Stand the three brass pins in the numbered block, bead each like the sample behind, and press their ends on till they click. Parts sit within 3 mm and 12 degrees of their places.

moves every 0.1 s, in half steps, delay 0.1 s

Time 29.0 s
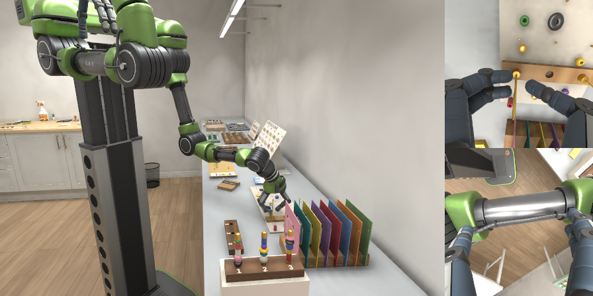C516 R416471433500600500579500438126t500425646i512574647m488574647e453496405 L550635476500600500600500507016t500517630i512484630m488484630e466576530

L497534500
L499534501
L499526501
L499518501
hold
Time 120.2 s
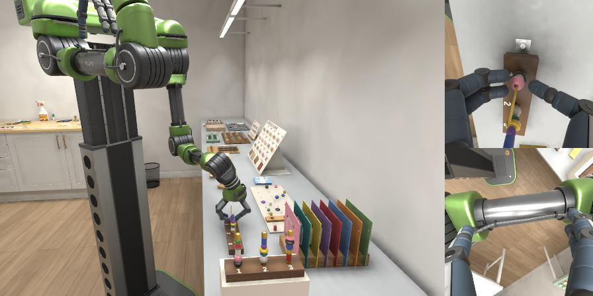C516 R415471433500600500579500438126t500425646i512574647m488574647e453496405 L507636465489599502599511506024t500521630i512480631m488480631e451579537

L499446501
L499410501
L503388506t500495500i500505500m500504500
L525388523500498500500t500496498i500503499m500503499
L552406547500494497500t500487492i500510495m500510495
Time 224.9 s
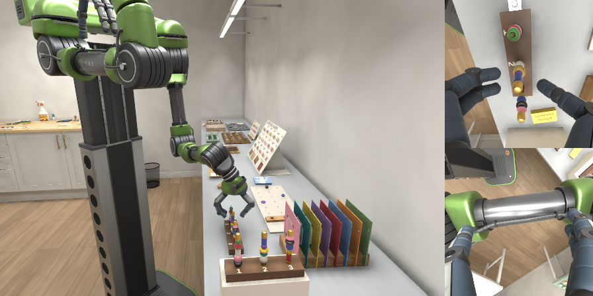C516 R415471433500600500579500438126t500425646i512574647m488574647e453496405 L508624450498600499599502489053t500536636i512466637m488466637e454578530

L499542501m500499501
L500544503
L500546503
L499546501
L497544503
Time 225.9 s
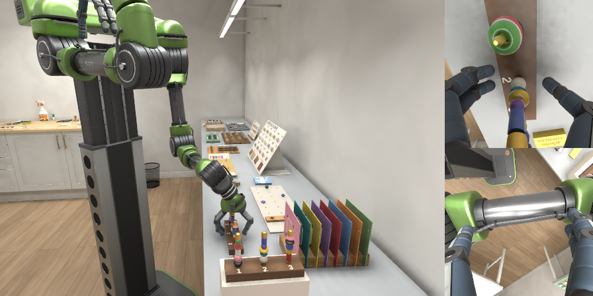C516 R415471433500600500579500438126t500425646i512574647m488574647e453496405 L508640450500600500599500489064t500541640i512460641m488460641e454578530

L499510501
L499510501
L499512501
L499514504
L499518504
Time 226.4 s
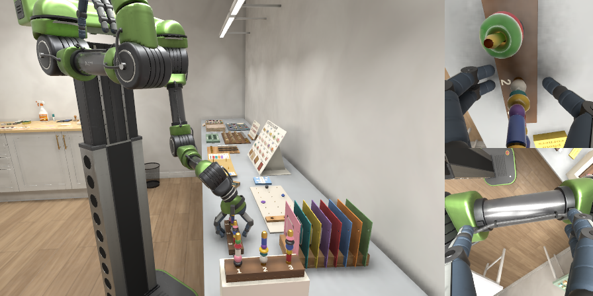C516 R415471433500600500579500438126t500425646i512574647m488574647e453496405 L508641449500600500599500489064t500541640i512460641m488460641e454578529

L499520504
L499522504
L497522506
hold
hold
L496498507
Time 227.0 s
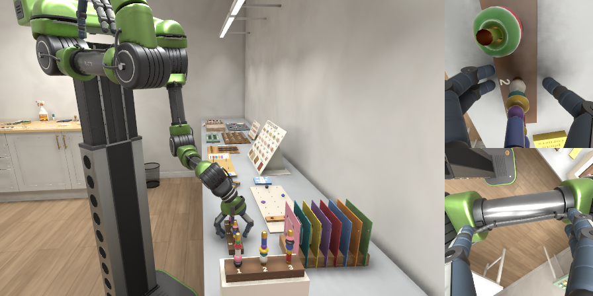C516 R415471433500600500579500438126t500425646i512574647m488574647e453496405 L509642449500600499599500489064t500541640i512460641m488460641e454578529

L496472507
L497432506
L500394503
L497372503
L500368503t500496494i500504494m500504494
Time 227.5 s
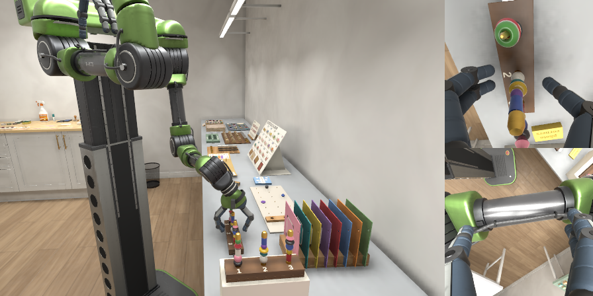C516 R416472433500600500579500438126t500425646i512574647m488574647e453496405 L509630450500600500599500489064t500541640i512460641m488460641e454578530

L522380506t500488489i500512489m500512489
L549398509t500488490i500512490m500512490
L584430514t500489494i500510495m500511495
L607462519501502499500t500491498i500509499m500509499
L624492521501504499500t500491500i500508500m500508500
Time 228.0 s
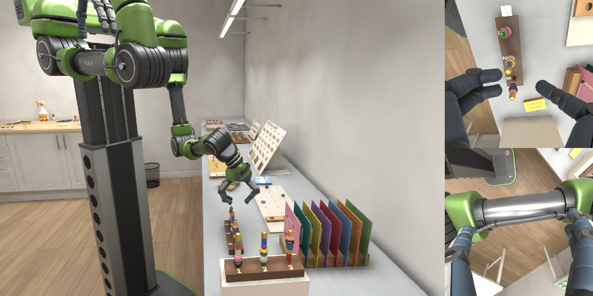C516 R415471433500600500579500438126t500425646i512574647m488574647e453496405 L515610451500600500599500489040t500529630i512472631m488472631e457577526

L626514522t500492496i500506497m500506497
L623532522500506500500t500497500i500503500m500503500
L619546521499508499500t500494497i500505498m500504498
L616556521499510499500t500486492i500512495m500511495
L613562521499510499500t500499500i500501500m500501500
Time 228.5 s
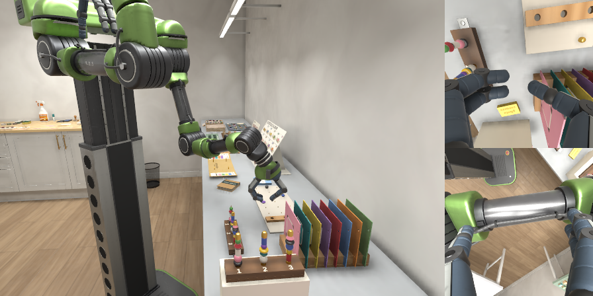C516 R415471433500600500579500438126t500425646i512574647m488574647e453496405 L544614456499600500599501484020t500518628i512482630m488482630e470573521

L611566520499512499500t500491496i500508497m500508498
L610568519499512499500t500506505i500497503m500497503
L606568517499512499500i500498502
L600566518500512497500
L577560513500510497500t500503502
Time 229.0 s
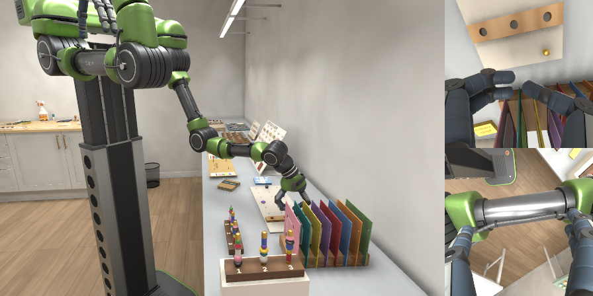C516 R416471433500600500579500438126t500425646i512574647m488574647e453496405 L567628460499600500597501476014t500516628i512485630m488485630e484566517

L549552509m500499501
L522534506499504499500
L506516503
hold
hold
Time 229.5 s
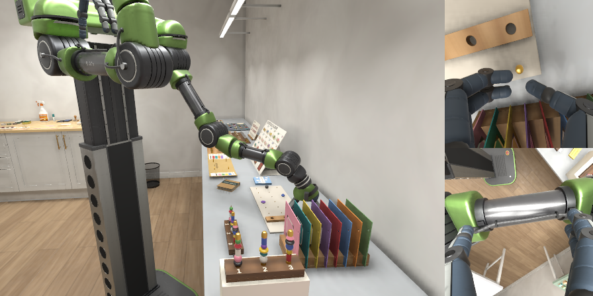C516 R416471433500600500579500438126t500425646i512574647m488574647e453496405 L576636462499600500596501472017t500517629i512484630m488484631e490562516

hold
hold
L500512500
L500524500
L499534499
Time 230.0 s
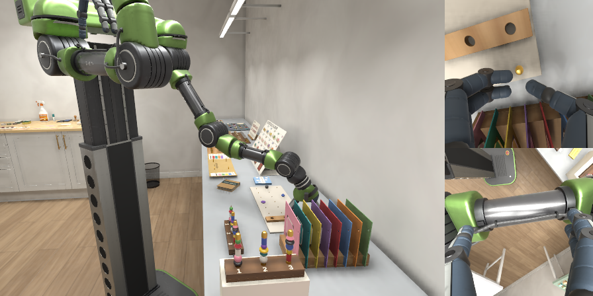C516 R416471433500600500579500438126t500425646i512574647m488574647e453496405 L576638461500600500596500472017t500517629i512484630m488484631e491562515

L497534500
L497526500
L497516503
L499508501
L499502501
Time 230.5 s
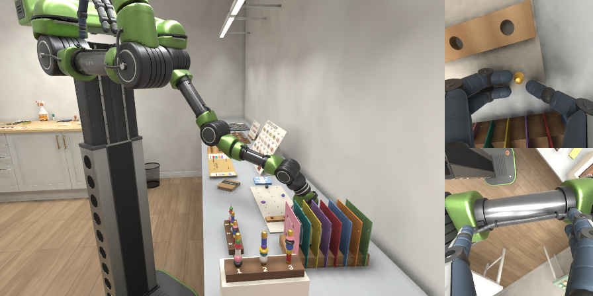C516 R416471433500600500579500438126t500425646i512574647m488574647e453496405 L576644461500600500596500472017t500517629i512484630m488484631e492560514

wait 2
L497496503
Lt500496500i500504500m500504500
L497494503t500495500m500505500
L497496503t500495500i500505500m500505500
Lt500495500i500505500m500505500
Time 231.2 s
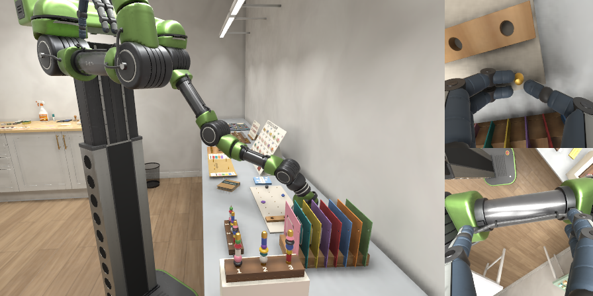C516 R416471433500600500579500438126t500425646i512574647m488574647e453496405 L576644461500600500596500472010t500514629i512487630m488487631e492561514

Lt500495500i500504500m500505500
Lt500501500i500499500m500505500
Lt500501500m500505500
Lt500498499i500502499m500500499
hold
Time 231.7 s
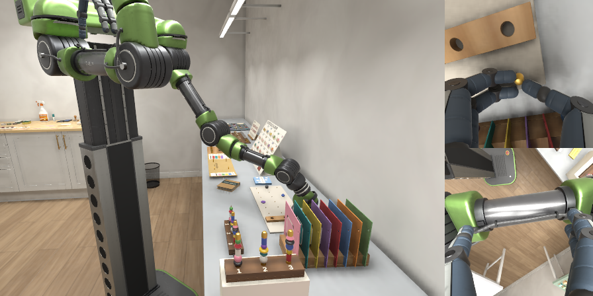C516 R416471433500600500579500438126t500425646i512574647m488574647e453496405 L576644462500600500596500472004t500512630i512488631m488494631e492561514

hold
L496478502m500499500
L490458502
L463440502499496499500t500499500
L429436503500492500500
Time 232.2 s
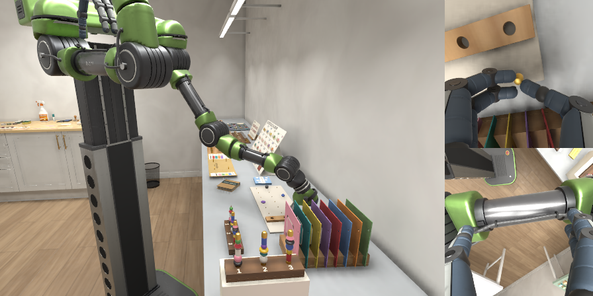C516 R416471433500600500579500438126t500425646i512574647m488574647e453496405 L575639462500600500596500472003t500510629i512488631m488492630e489563516

L397436504500488500500
L378438503500486500500
L370442504500486500500
L367448504501486501500
L367452504501488501500
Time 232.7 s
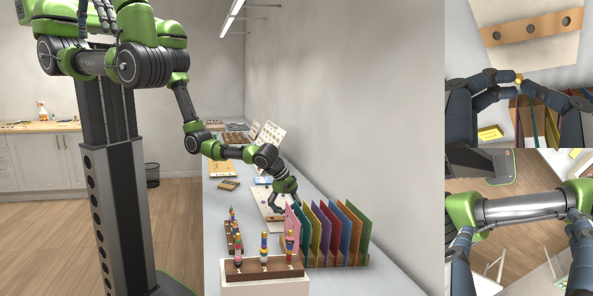C516 R415471433500600500579500438126t500425646i512574647m488574647e453496405 L554627462501600499598499481004t500510630i512488631m488492630e473572523

L366456505501488501500
L364462504501490501500
L363466505501492501500
L361470504
L369476505
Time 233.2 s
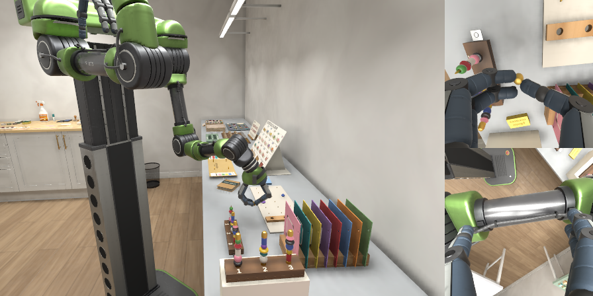C516 R415471433500600500579500438126t500425646i512574647m488574647e453496405 L523618462501600500599499488004t500510630i512488631m488492630e455578533

L391488504500498503500
L419500503
L453504501
hold
hold
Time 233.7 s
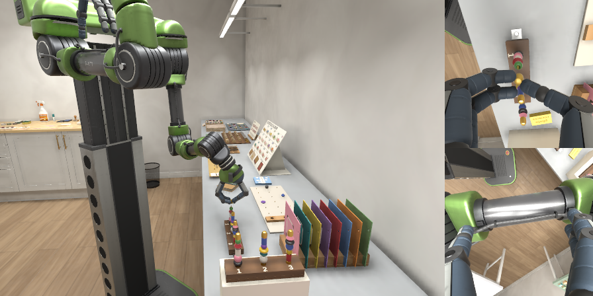C516 R415471433500600500579500438126t500425646i512574647m488574647e453496405 L507617462500600500599500489004t500510630i512488631m488492630e450579539

L499500501
hold
hold
L502502507506500508500
L503506511512500514500
L503508511512500514500
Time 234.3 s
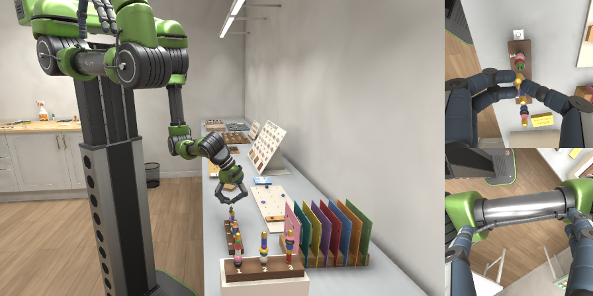C516 R415471433500600500579500438126t500425646i512574647m488574647e453496405 L507617463496600503599504489004t500510630i512488631m488492630e451579537

L502512507
L499512504
L497514503
L497512503
L499512501
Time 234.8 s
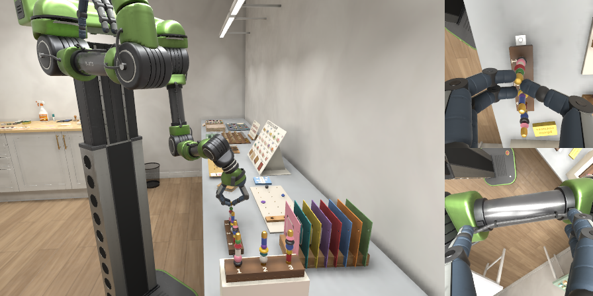C516 R415471433500600500579500438126t500425646i512574647m488574647e453496405 L507620464493600506599508489004t500510630i512488631m488492630e452579536

L499510501
L500510500
hold
L499504501
hold
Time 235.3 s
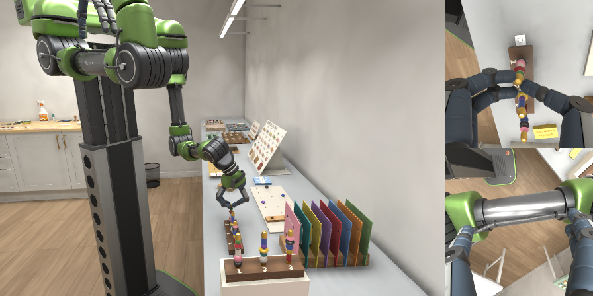C516 R415471433500600500579500438126t500425646i512574647m488574647e453496405 L507622463493600506599508489003t500510630i512488631m488492630e452579536

hold
Lt500499500i500501499
Lt500500501i500501500
Lt500502500i500499500m500498500
Lt500504500i500497500m500497500
Lt500505500i500496500m500495500
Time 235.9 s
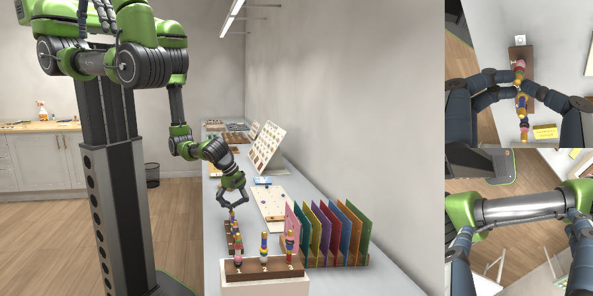C516 R415472433500600500579500438126t500425646i512574647m488574647e453496405 L507622463493600506599508489005t500511630i512487631m488491630e452579536

Lt500509500i500491500m500491500
Lt500509500m500490501
Li500495500
hold
Lm500498500
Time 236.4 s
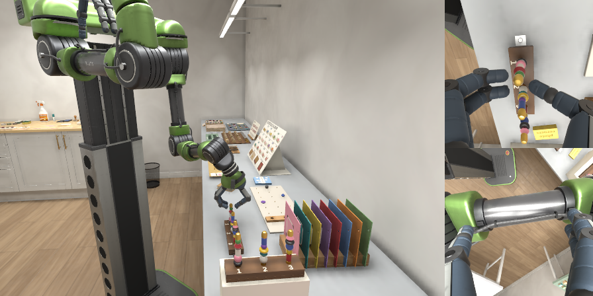C516 R415471433500600500579500438126t500425646i512574647m488574647e453496405 L507622463493600506599508489026t500522630i512479631m488480631e451579536

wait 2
L499502507494500492500t500508500i500492500m500492500
L498506511487500485500t500516507i500484507m500483507
L498516511487500485500t500518510i500485509m500485509
L498526509i500487509m500487509
L499536504
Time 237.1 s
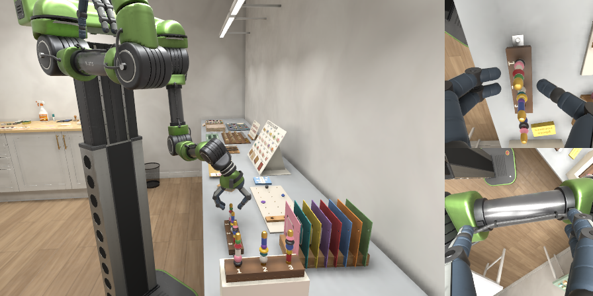C516 R415471433500600500579500438126t500425646i512574647m488574647e453496405 L507624465499600500599501489057t500538637i512464638m488465638e448580542

L499542501
L500544500t500500501
L500546500
L499546501
L497544503
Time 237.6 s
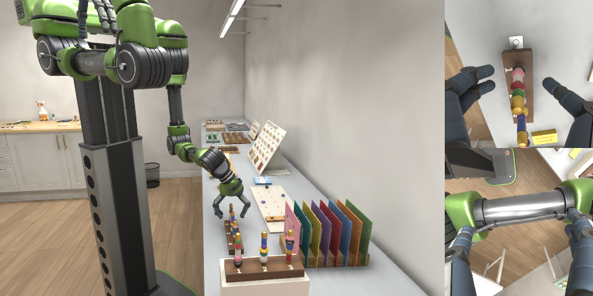C516 R416472433500600500579500438126t500425646i512574647m488574647e453496405 L507633465500600500599500489065t500541640i512459641m488460641e448580543

L497536503
L499528501
L500518500
L500512500
L499510501
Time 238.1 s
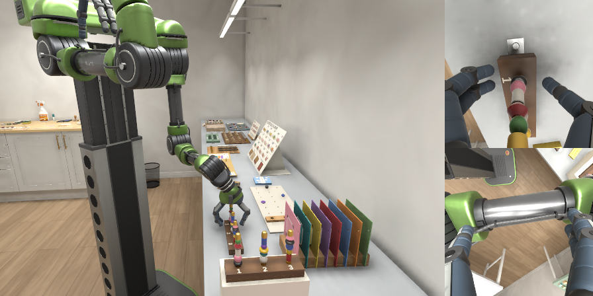C516 R415471433500600500579500438126t500425646i512574647m488574647e453496405 L507640465500600500599500489065t500541640i512459641m488460641e448580542

L499510501
L499510501
L499512501
L497514503
L497518503
